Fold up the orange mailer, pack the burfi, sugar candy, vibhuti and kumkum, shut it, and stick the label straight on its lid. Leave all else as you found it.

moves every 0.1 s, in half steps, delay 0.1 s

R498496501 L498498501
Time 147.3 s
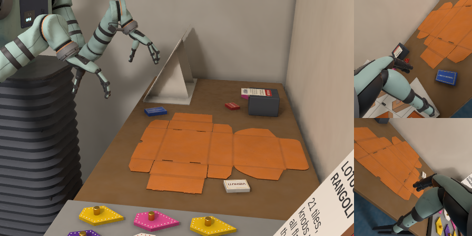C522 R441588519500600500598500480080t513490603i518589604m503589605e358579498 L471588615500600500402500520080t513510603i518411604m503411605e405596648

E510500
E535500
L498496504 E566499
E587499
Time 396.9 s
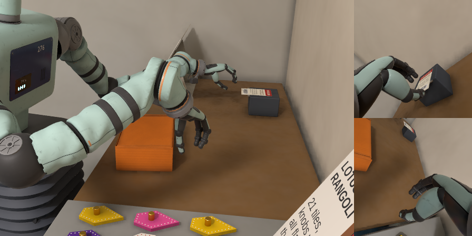C522 R510595452500600501574499567037t513514605i518564605m504564606e436575396 L553606605562578511424563485026t512480604i518441605m503442605e439612604

L503500518
L499496502500500498500
hold
hold
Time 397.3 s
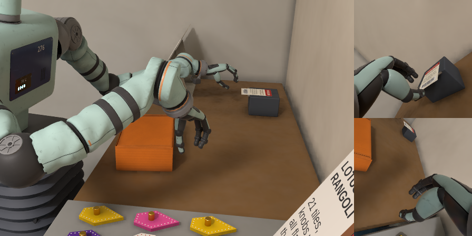C522 R510595452500600501574499567037t513514605i518564605m504564606e436575396 L555608612563577513425564485026t512480604i518441605m503442605e439610607

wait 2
L497496497
L499496494
hold
L498496499
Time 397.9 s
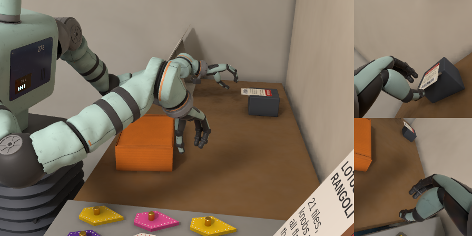C522 R510595452500600501574499567037t513514605i518564605m504564606e436575396 L555608611563576513425564485026t512480604i518441605m503442605e439610606

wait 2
L508512508501500496500
L520528515503500489500
L529532515503500487500
L532526512502500491500
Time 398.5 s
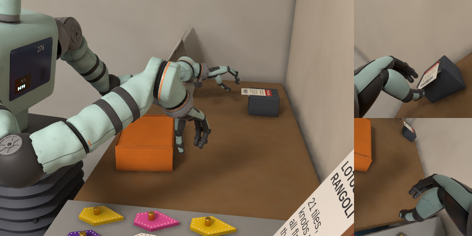C522 R510595452500600501574499567037t513514605i518564605m504564606e436575396 L557611613566574513428567486026t512480604i518441605m503442605e440611605

L528514505501500496500
L524502498
L524498496
L522496496
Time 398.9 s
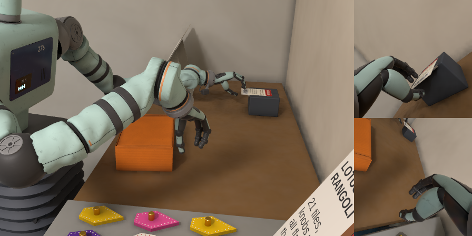C522 R510595452500600501574499567037t513514605i518564605m504564606e436575396 L564616615569571514430570486026t512480604i518441605m503442605e445610602

L514496497
hold
hold
Lt500497500i500503500m500503500
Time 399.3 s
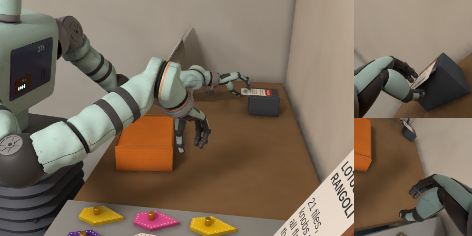C522 R510595452500600501574499567037t513514605i518564605m504564606e436575396 L568616614569571514430570486026t512480604i518441605m503442605e448609601

Lt500495500i500505500m500505500
Lt500495500i500505500
Lt500495500i500506500m500505500
Lt500496500i500506500m500505500
Lt500496500i500506500m500505500
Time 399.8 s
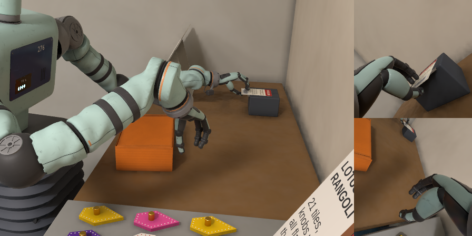C522 R510595452500600501574499567037t513514605i518564605m504564606e436575396 L568616614569571514430570486016t513475604i518446606m503447605e448609601

Lt500496500i500506500m500505500
Lt500496500i500506500m500505500
Lt500497500i500507500m500501500
L498496499t501492497i499506497m500503498
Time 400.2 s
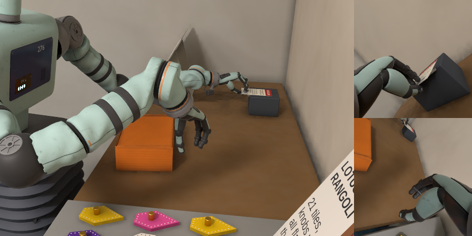C522 R510595452500600501574499567037t513514605i518564605m504564606e436575396 L568616614569571514430570486007t513472605i518453606m503452606e448609601

Lt503477490i498514493m501508496
Lt505466480i498523486m501512493
Lt505466479i498524486m501515492
Lt505471482i499524485m501516491
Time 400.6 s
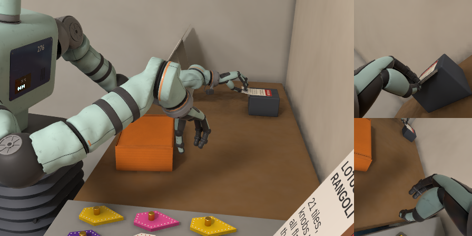C522 R509595452500600501574499567037t513514605i518564605m504564606e436575396 L568615614570570514431571486000t513465602i517456605m503451605e448609601

hold
hold
Li498523486
L496504501
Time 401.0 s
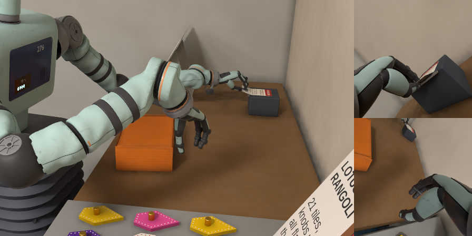C522 R509595451500600501574499567037t513514605i518564605m504564606e436575396 L568614614570570514431571486000t512464602i518456605m503452605e448609601

L500494500
L502482500
L502472500
L502466500
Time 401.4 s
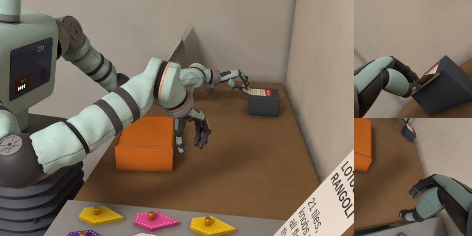C522 R510595452500600501574499567037t513514605i518564605m504564606e436575396 L569613614570570514431571486000t512464602i518457604m503453605e449608602

L501464498
L503464497t505474484m501511493
L501458498
L500450498
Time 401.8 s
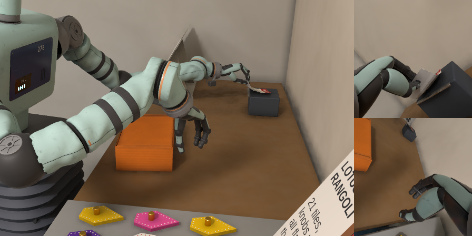C522 R509595452500600501574499567037t513514605i518564605m504564606e436575396 L570606614569571514430570486000t513463601i518457604m504455604e451605603

L500446498
L500446500
L500448498
L498450499e511480512
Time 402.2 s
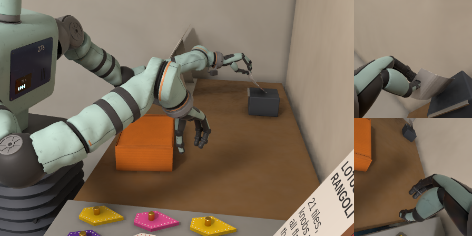C522 R510595452500600501574499567037t513514605i518564605m504564606e436575396 L570596614569571514430570486000t513463601i518457604m507456604e453602605

L498468499m497512492e508486508
Le504494501
hold
hold
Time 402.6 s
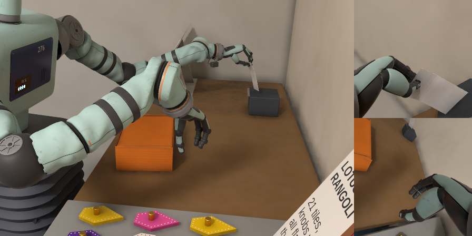C522 R510595452500600501574499567037t513514605i518564605m504564606e436575396 L570589614569571514430570486000t513463601i518457604m504456604e454599607

L492456485t505475485m501511494
L486418469
L466428447501504498500
L447456431501506496500
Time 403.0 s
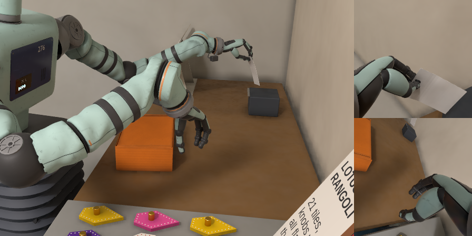C522 R510595452500600501574499567037t513514605i518564605m504564606e436575396 L569581611569571514430570486000t512463601i518457604m501456604e456597607

L437480423499506496500
L432494420500508498500
L432500420500508498500
L432500420500508498500
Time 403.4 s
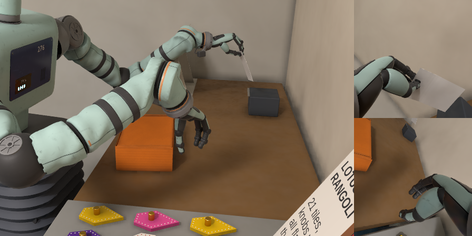C522 R510595452500600501574499567037t513514605i518564605m504564606e436575396 L557576595572569511432572490000t512463601i518457604m501456604e451605604

L430500421501508498500
L430500421501508498500i498523485e475532475
L432500420500508498500e478530471
L438500425500508498500e481528468
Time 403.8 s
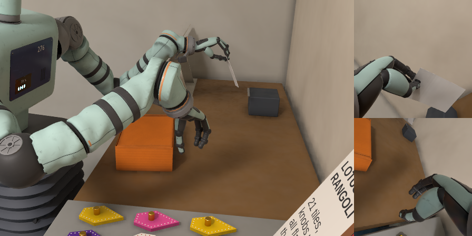C522 R510595452500600501574499567037t513514605i518564605m504564606e436575396 L542576578574567507433574494000t512463601i518457604m501456604e444613599

L460500455
hold
L497498497
hold
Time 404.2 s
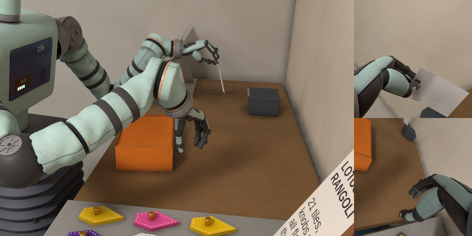C522 R509595451500600501574499567037t513514605i518564605m504564606e436575396 L533576567574567505434575496000t512463601i518457604m501456604e442617594

Lt504476486m503511493 B499500501
B493499507
B481496519
B467493532
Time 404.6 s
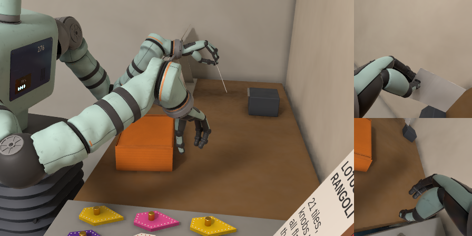C522 R510596453500600501573500568037t513514605i518564605m504564606e436575397 L532577569574567505433574495000t513463601i518457604m504456604e440617595

B455490543
Lm500512492 B448488551
B444487556
B443487556
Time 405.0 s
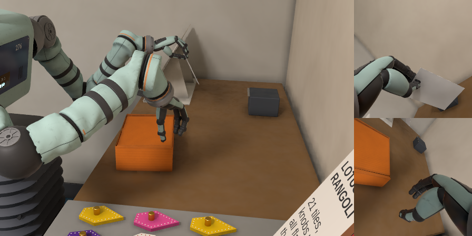C522 R496595470500600501564499577037t513514605i518564605m504564606e430575404 L504576588573567514435575487000t513463601i518457604m504456604e410617602

B446487553
B453489546
B462492537
B475495525
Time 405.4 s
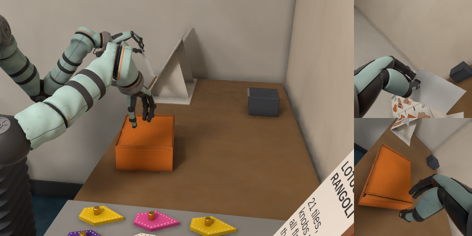C522 R477595488500600501551499586037t513514605i518564605m504564606e423575414 L466576606570567526438575477000t512463601i518457604m501456603e371617605

B489498511
hold
hold
hold
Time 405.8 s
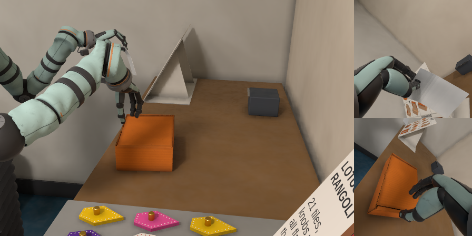C522 R471595493500600501547499588037t513514605i518564605m504564606e420575417 L455576610569567529439574474000t512463601i518457604m501456603e360617605

hold
hold
hold
hold
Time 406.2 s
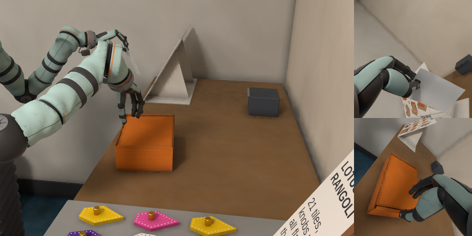C522 R471595493500600501547499588037t513514605i518564605m504564606e420575416 L455576610569567529439575474000t512463601i518457604m501456603e360617605

Lt504477487i498524484
hold
R500496498 L499496494
R530500499500506500500 L505500462502502496500
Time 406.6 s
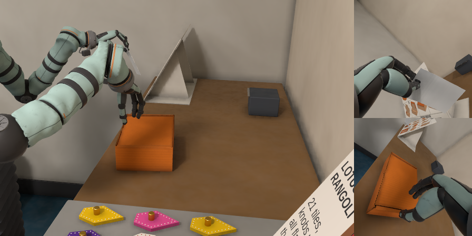C522 R471595493500600501547499588037t513514605i518564605m504564606e420575417 L455577610568567529438574474000t512463602i517457604m501456603e360617605

R566506500500514500500 L517504423507506493500
R582510499498518500500 L524508406507508491500
R582510499498518498500 L525508402507508491500e522516454
R550504498 L523506402507508491500
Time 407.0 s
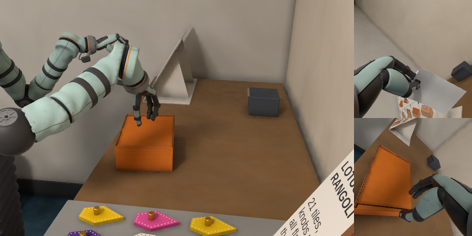C522 R484597493499600500555500584037t512514605i518564605m504564606e424574423 L459578597572563529441578479000t512463602i517457604m501456603e363620597

R514498499500504498500 L521508403509508491500
L521506403507510491500
L523506404507510491500e522504460
L523508404507508491500e523500462
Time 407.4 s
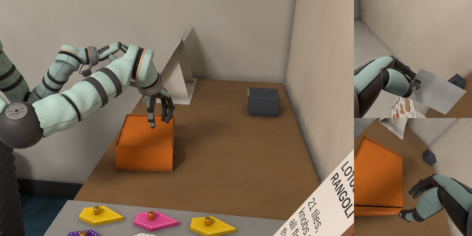C522 R490598493499600500559500581037t512514605i518564605m504564606e425573427 L465580575578556528446583487000t512463602i517457604m501456603e368623586

L525508404507508491500
L524508406507508493500e529494470
R498496500 L522508406507510493500e537486485
L520508405507510491500e545478494
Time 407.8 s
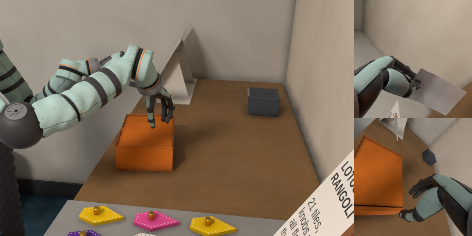C522 R490598493500600500559500581037t512514605i518564605m504564606e425573427 L470582554583549527451587494000t512463602i517457604m501456603e373623578

L522508406507508491500e551474492
L520512407507508491500e550474484
L518520407507508493500t503477487i498524484m503512492e537482471
L512536415505506494500
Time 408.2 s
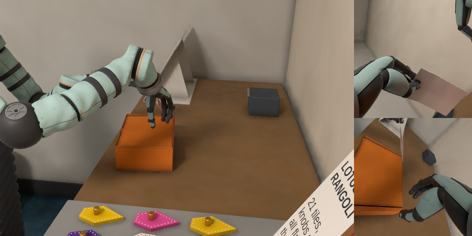C522 R490598493500600500559500581037t512514605i518564605m504564606e425573427 L476584532588541525457590502000t512463602i517457604m501456603e383618575

L503548424502504498500
L498534454
L497510484500502500500
hold
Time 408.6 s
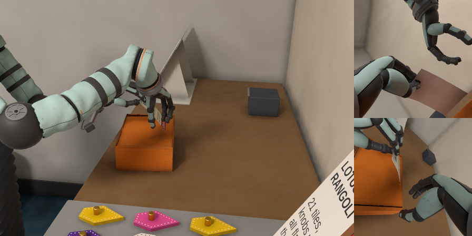C522 R490598493500600500559500581037t512514605i518564605m504564606e425573427 L478593517589538523460591505000t512463602i518458604m504456603e385617565

hold
hold
hold
L498498504
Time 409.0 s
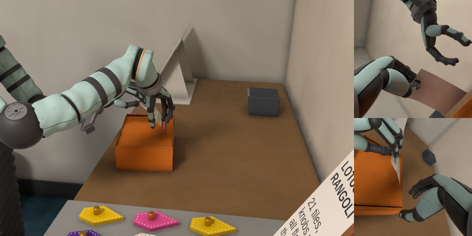C522 R491598493500600500559500581037t512514605i518564605m504564606e425573427 L478593516590538523460591505000t512463602i518458604m504456603e385617565

L497498506
hold
hold
hold
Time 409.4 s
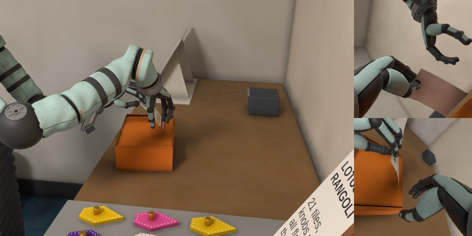C522 R490598493500600500559500581037t512514605i518564605m504564606e425573427 L478593517590538523460591505000t512463602i518458604m504456603e385617566

R497500508500494500500 L498510498
R497504516500488498500 L497522494498502500500
R496506520500488498500 L486526497
R494506520500488500500 L476528500500500498500
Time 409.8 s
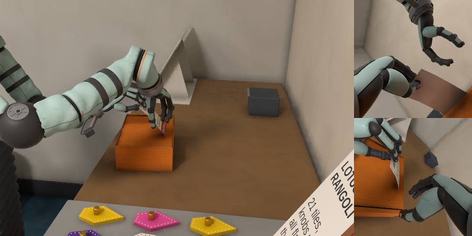C522 R490599495500600500554500584037t512514605i518564605m504564606e425573428 L477597516590538522460591505000t512464602i518458604m504456603e384618565

R494506520500486500500 L474528502
R496506520500486500500 L476528502500500498500
R496506520500486500500 L478532502500500498500e485506509
R494508520500486500500 L480532502498500498500e489506509
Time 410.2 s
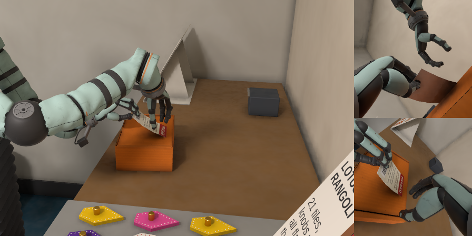C522 R490601499500600500545500589037t512514605i518564605m504564606e426574432 L472604516590537522461592505000t512464602i518458604m504456603e379621567

R496508518500486500500 L484534501498500498500
R497506516500488500500 L488532501500500498500
R497500510 L492518501
R496496504500498498500
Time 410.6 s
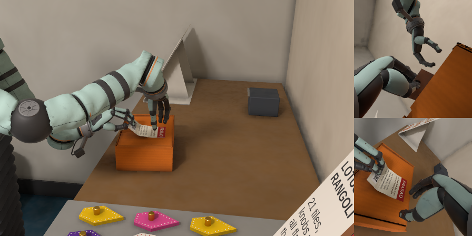C522 R490603503500600500536500593037t512514605i518564605m504564606e427574437 L469611516591536522463593505000t512464602i518458604m504456603e376622568

R496496502
hold
L498496500
R498498504
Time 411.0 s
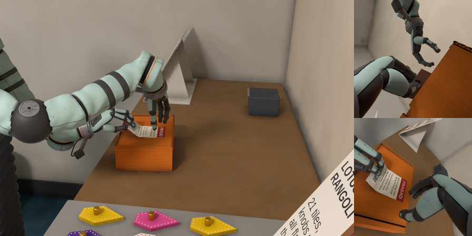C522 R490603503500600501536499593037t512514605i518564605m504564606e427575437 L469611516591536522462593505000t512464602i518458604m504456603e376623568

R498502524500496500500 L502496500t504477488i498524483
R496508544500494500500 L504496500
R497514554498494500500 L506496503
R497516552498492500500 L506496503
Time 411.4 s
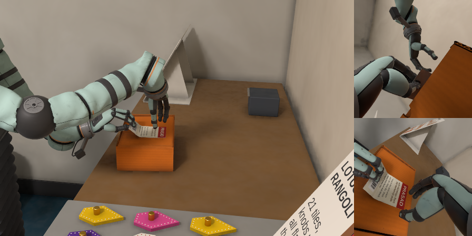C522 R490605509500600500533500594037t512514605i518564605m504564606e427574441 L470611516591536522462593505000t512464602i517458604m504457603e376622568

R497528538500492500500
R496540522500494498500 L500498500
R497534508500496498500
R498522502
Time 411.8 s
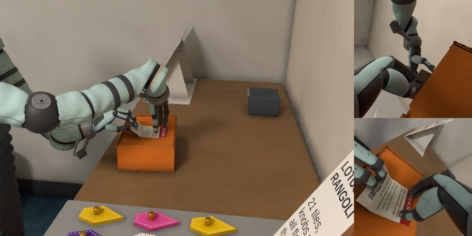C522 R490612517500600500528500596037t512514605i518564605m504564606e427575450 L471611516591536522462593505000t512464602i517458604m504457603e377622568

R498510500
Rm500501500 Lt505475487i498523484m500511493
Rt500501500
Rm500502501
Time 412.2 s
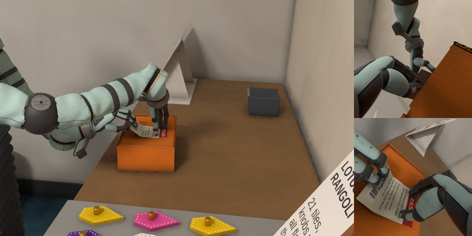C522 R490614517501600500528500596036t512514605i518564605m504563605e427577451 L471611516591536522463593505000t512464602i517458604m505457603e377622568

hold
hold
Rt501501500
Ri499501500m500503501
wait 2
L500494500t502487494i499513493m499506496
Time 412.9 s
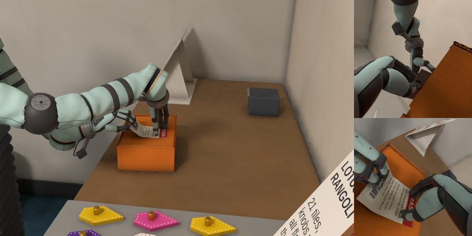C522 R490614517501600500527500596037t512514605i517564605m504563605e427577451 L471611516591536522462593505000t512464602i518458604m505457603e377622568

Rm499503501 L500492500t501500500i500501500m500501500
Rm499504501 L500490500t500501500i500499500m500499500
L498490500t500502500i500499500m501498500
Rt501501500i501500501 L484486501t500502500i500498500m501498500
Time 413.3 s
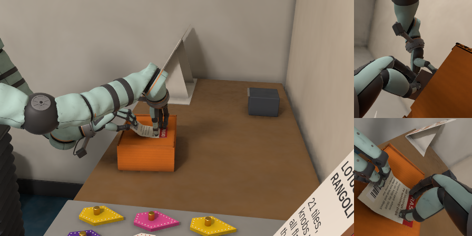C522 R490614517501600500527500596037t512514605i517564605m503563605e427577451 L471610516591536522462593505000t512466603i517457604m505456604e377622568

L468482501t500502500i500498500m501497500
L458480500t500502500i500497500
R498502498500504500500t500501500i499500500m500502501 L457478506t500500499
R500492496500514500500i499501500m501498500 L472472540t500502500i500494501m499495501
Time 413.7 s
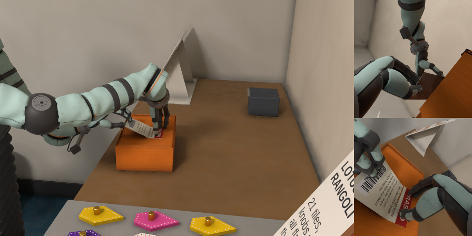C522 R490614517500600501527499596036t513515605i518563606m503566605e427577451 L466608516591536522462592505005t512472604i517455604m506453603e374623569

R504482496498526500500t499503500i499498500m501497500 L491466578t500502500e490496567
R500476500498532500500t500506499i500495499m500497499 L499464596t500506501i500493501m498494501e493488580
R492478501500536500500t501518496i500487497m500494498 L501464599t501506501e489486577
R486484499500538498500t500501500i500497500m500497500 L499464596t501508500i500495500m499495500e487484573
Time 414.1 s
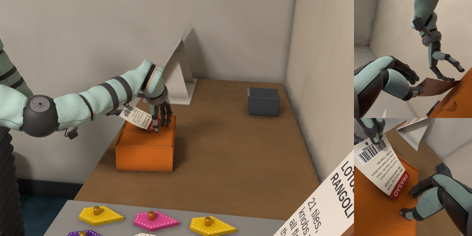C522 R490611517500600500543500590032t513518604i517561605m504564605e427577448 L463601530591536521462592505013t512474604i517448605m505448604e370623581

R482490498502536498500t499501501i500498501m500496501 L502462595m500497500e485478573
R482494498502536498500m500496501 L502462595t500507500i500496500m500496501e485474573
R482496500500536500500t500502501i500497500m500495500 L500466588e484472567
R480496500500536500500m500494500 L499478554
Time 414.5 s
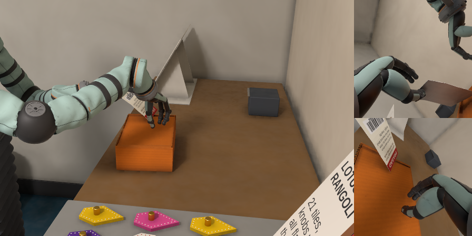C522 R488609517502600501567498574022t513523604i518556606m503559606e426578442 L463594552591536521462592505026t513482604i517443605m504443605e366618598

R480494500502536498500t501508498i500494498m500497499 L498490518t500501500
R482496498502538498500t500502500i500498500m500498500 Lt500499500
R482496498502538500500t500504500i500497501m500495500 Lt500498501
R480498500500536500500i500498501 Lt500497501
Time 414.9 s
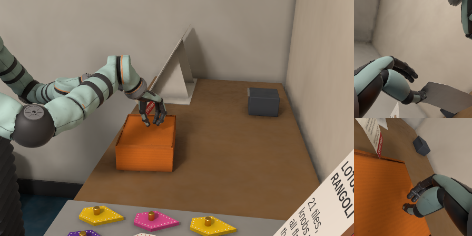C522 R484609517503600501585497553011t513528604i517551604m503554605e425580441 L463591559591536521462593505030t513485604i517441605m504441606e365616603

R482500500500536500500t499504500i500496500m500495500 Lt500497500
R486512499500532500500t500509498i500493498m500497499 Lt500497500
R488526499500526500500t501517493i499488495m500494497
R492526499500516498500t500502499i500498499m500498499 Lt500498500
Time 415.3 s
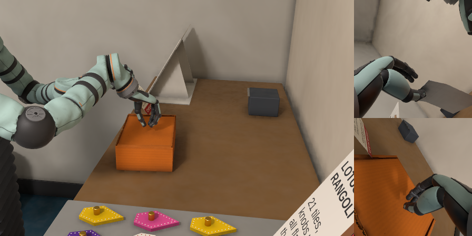C522 R481610517503600501596497528003t513532604i518547605m503548605e425582443 L463591559591536522462593505027t513482605i517441605m504441606e365616603

R498516498t500491502i500507501m500504501
R498506500t500488502i501509501m500508501
Rt500493501i500506501m500505501
Rt500487501i500509501m500507501 Lt499500499
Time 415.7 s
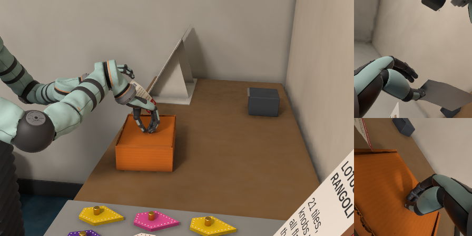C522 R480614517504600501598496521004t513532603i517549605m503550605e424584445 L463591559591536522462593505026t513480605i517441605m504441606e365616603

R498502498t500490502i500506501m500503501
Rt501484501i500512500m500509500
Rt500489501i501507500m500505500
Rt500483500i500511500m500510500
